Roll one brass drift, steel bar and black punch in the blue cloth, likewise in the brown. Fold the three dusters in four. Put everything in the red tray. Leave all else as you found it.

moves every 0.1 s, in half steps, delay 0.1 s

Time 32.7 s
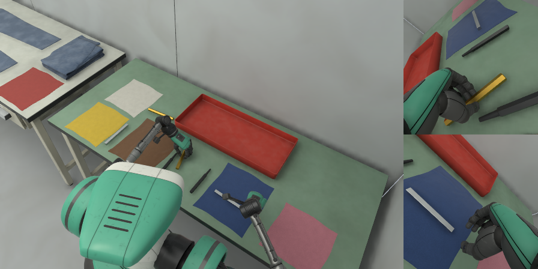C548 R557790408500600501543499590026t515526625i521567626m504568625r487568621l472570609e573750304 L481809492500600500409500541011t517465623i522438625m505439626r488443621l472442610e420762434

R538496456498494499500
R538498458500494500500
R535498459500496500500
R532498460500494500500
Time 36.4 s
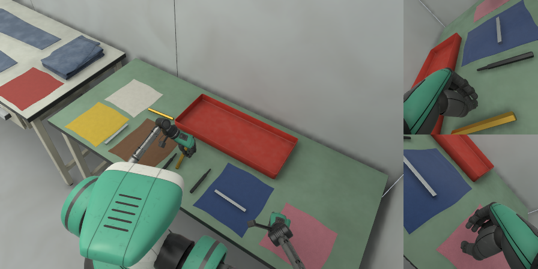C548 R576789384500600500534500594026t515526625i521567626m504568625r487568621l472570609e571695289 L488796484506600500402506517000t515459625i521446626m504449625r488449621l472447610e415770427

Lt503474487i499513493m500508496
Lt503475488i499512494m500505498
Lt502484493i499502499m501507494r500502499
Lt500514503i497479504m502513479r502511488l503504497
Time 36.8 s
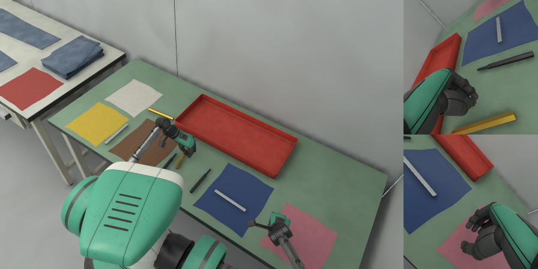C548 R576789385500600500534500594026t515526625i521567626m504568625r487568621l472570609e571695289 L488797484506600499402506517000t515453623i522447625m504450625r488449621l472447610e415770427

Lt498534505i496462502m502512461r503517468l509516481
Lt496556501i496458499m501504460r501509454l509517462
Lt498545498i496471496m500495472r500498463l503508461
Lt501527495i497483495r500493481l499498474
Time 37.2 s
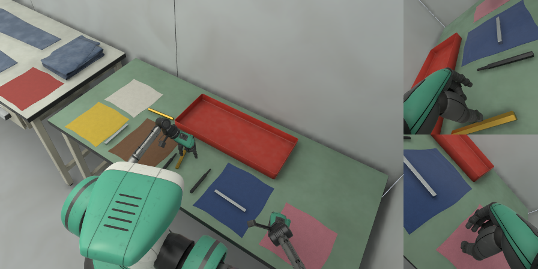C548 R576789385500600500534500594026t515526625i521567626m504568625r487568621l472570609e571695289 L488797484506600499402506517048t513495627i518405627m506461582r490465578l481465579e415770427

Lm500497495r500497494
Lt501504499i499497499r500499497l500499496
hold
Li500497499l500500498
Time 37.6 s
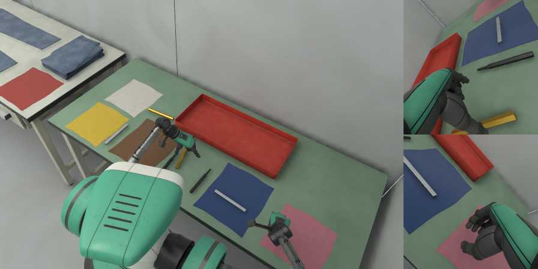C548 R576789385500600500534500594026t515526625i521567626m504568625r487568621l472570609e571695289 L488797484506600499402506517071t515512623i515397625m506456574r490460566l479462562e415770427

hold
Lt500498501i500502501l500499499
L497498501t500493502i500507502l500499499
L497498503t500488501i500511501
L494500506500502500500t500487501i499513500
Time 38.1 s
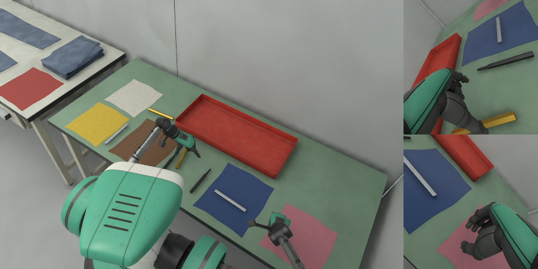C548 R576789385500600500534500594026t515526625i521567626m504568625r487568621l472570609e571695289 L488797484506600499402506517068t515510624i515398625m506456574r490460566l479461560e415770427

L492500510501504503500i500511494
L491500514501504503500i500511486
L489500513501506503500i501511484
L489500513499506502500t500500497i501510489
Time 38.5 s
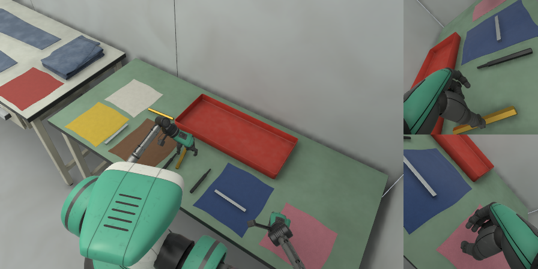C548 R576789385500600500534500594026t515526625i521567626m504568625r487568621l472570609e571695289 L487797486505600500402505519045t515496626i515416619m506456574r490460566l478461560e415769428

L489502513499506502500t500495493i501510496
L489502513501504503500t501490485i501508499
L490502511501506503500t501489484
L490504509501506503500t501490489
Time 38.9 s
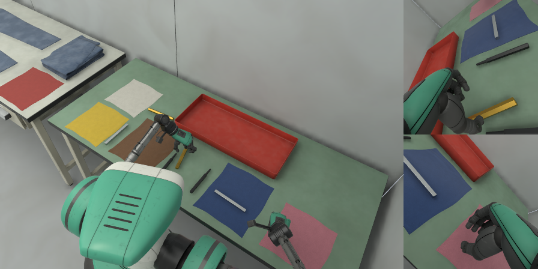C548 R576789385500600500534500594026t515526625i521567626m504568625r487568621l472570609e571695289 L485797489503600500403503523032t516490618i517429608m506456574r490460566l478461560e416766430

L492504510501506503500t501490495
L492504510501504504500t500495499i500502499
L495504509501506504500t500496498i501508497m500500499r500500499l500500499
L496504507t500500499i500501500m501500500r500500501l501500500
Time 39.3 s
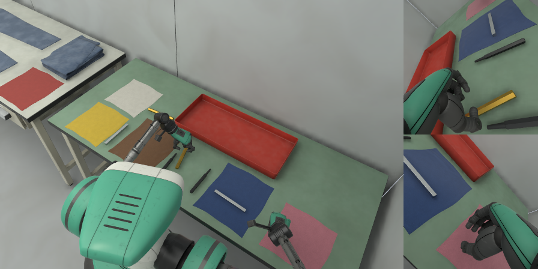C548 R576789385500600500534500594026t515526625i521567626m504568625r487568621l472570609e571695289 L483798491501600500404501527019t517478607i517431608m506456574r490460566l478461560e417764432

L496506505500504500500t500499499i500500501m500500501r500500501
L494508504500504500500t500498501i499496502m500500501
L496512505
L496514505i500499500
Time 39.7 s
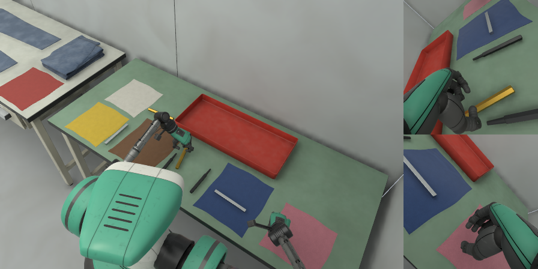C548 R576789385500600500534500594026t515526625i521567626m504568625r487568621l472570609e571695289 L482799492500600500405500530017t516476606i517433608m506456574r490460566l479461560e417763433

L498518506
L497518503500502500500
L499516502
L499512502
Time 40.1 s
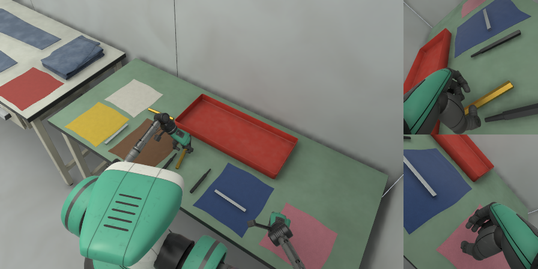C548 R576789385500600500534500594026t515526625i521567626m504568625r487568621l472570609e571695289 L481803493500600500405500531016t516475607i517432608m506456574r490460566l479461560e418763433

L499508502
L500504500
hold
hold
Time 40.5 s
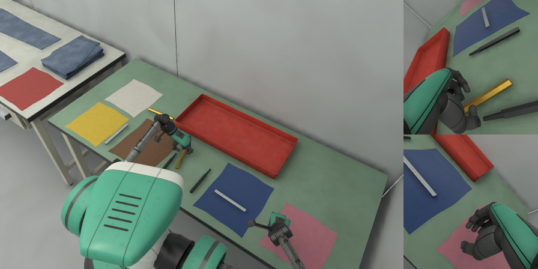C548 R576789385500600500534500594026t515526625i521567626m504568625r487568621l472570609e571695289 L481805493500600500405500532016t516475607i517432608m506456574r490460566l479461560e418763433

hold
L500502500
L500506500
L500510500
L500512500
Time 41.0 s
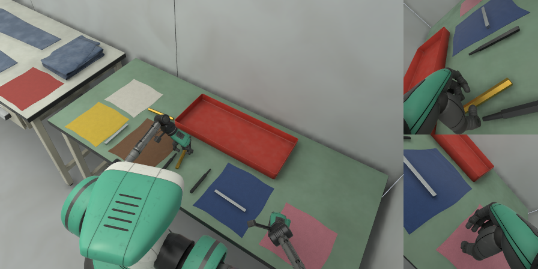C548 R576789385500600500534500594026t515526625i521567626m504568625r487568621l472570609e571695289 L481806493500600500405500532016t516475607i517432608m506456574r490460566l479461560e418763433

L500514500
L500514500
L500514500
L500514500
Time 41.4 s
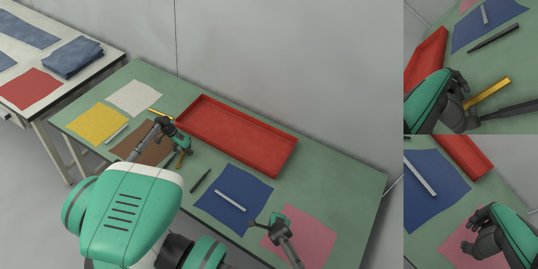C548 R576789385500600500534500594026t515526625i521567626m504568625r487568621l472570609e571695289 L481809493500600500405500532016t516475607i517432608m506456574r490460566l479461560e419763433

L500516500
L501514498
L501514498
L498514499
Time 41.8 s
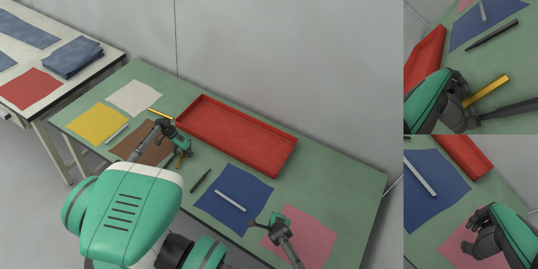C548 R576789385500600500534500594026t515526625i521567626m504568625r487568621l472570609e571695289 L481812493500600500405500532016t516475607i517432608m506456574r490460566l479461560e419763432

L498514499t501500500
L500512500
hold
hold
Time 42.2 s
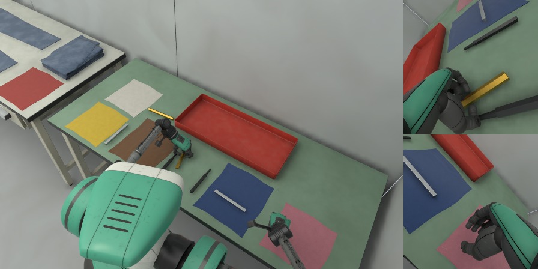C548 R576789384500600500534500594026t515526625i521567626m504568625r487568621l472570609e571695289 L481813493500600501405500532016t516474606i517432608m506456574r490460566l479461560e420763432

L498508499t501498500i500503500
L498506499t501495500i500505500
Li501505500
Li501505500
Li501505500
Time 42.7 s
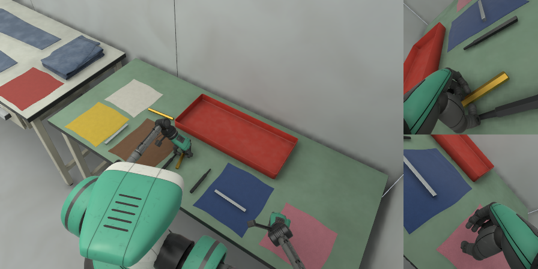C548 R576789384500600500534500594026t515526625i521567626m504568625r487568621l472570609e571695289 L481813494499600500405499532011t517472606i518436608m506456574r490460566l479461560e419763432

Lt500498501i500505500
Lt501497500i500500499
Lt501500500i500502499r500500499
Lt501497499i501504498m500500498r500500498l500500499
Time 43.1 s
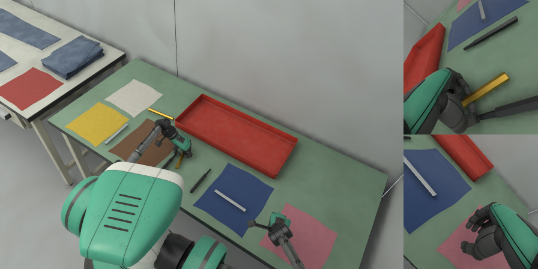C548 R576789384500600500534500594026t515526625i521567626m504568625r487568621l472570609e571695289 L481813493500600500405500532007t517469606i518439608m506456574r490460566l479461560e420763432

Lt501498499m500500497r500500497l500500498
Lt501497499i501505499m500500497r500500497l500500497
Li500505498m500500497r500500497
Lr500499498l500499498
hold
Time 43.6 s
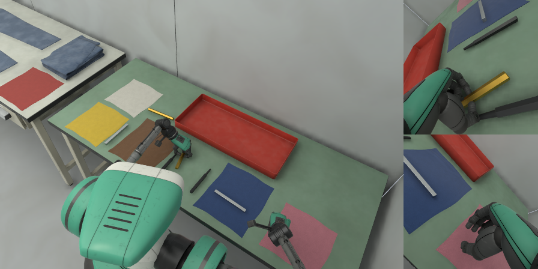C548 R576789384500600500534500594026t515526625i521567626m504568625r487568621l472570609e571695289 L481813493500600500405500532005t517468606i518440608m506456571r490460563l479461557e420763432

hold
L498500499
L498494499
L500490500
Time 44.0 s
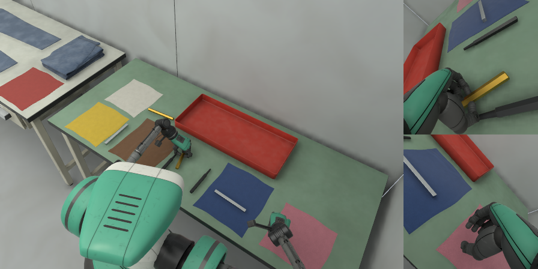C548 R576789384500600500534500594026t515526625i521567626m504568625r487568621l472570609e571695289 L481813493500600500405500532005t518468606i518440608m506456569r490459562l479460556e419763432

L500486500
L500480500t500496498i501507498m500500499r500500499l500500499
L498478499
L501480498t499494496i501508496m500500498r500499498l500500498
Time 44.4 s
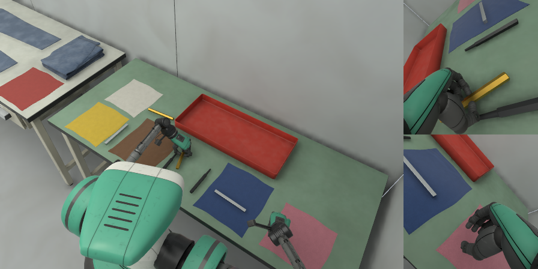C548 R576789385500600500534500594026t515526625i521567626m504568625r487568621l472570609e571695289 L481811493500600500405500532005t518468607i518441608m506456569r490459561l478460555e419763432

L501482498t500492496i502509495m500499498r500499498
L500486500
L500492500t500491495i502511494m500499498r500499498l500499499
hold
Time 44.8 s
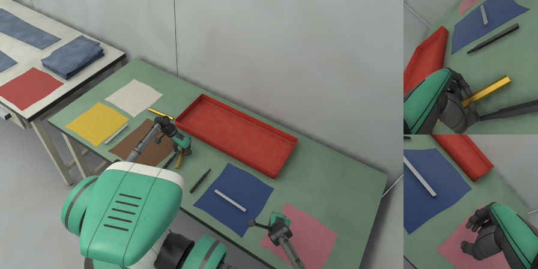C548 R576789385500600500534500594026t515526625i521567626m504568625r487568621l472570609e571695289 L481808493500600500405500532005t518468607i518441609m506456567r490458559l478460553e418763433

Lt500489494m500500497r499499498l500499498
hold
L501494498
L501492498
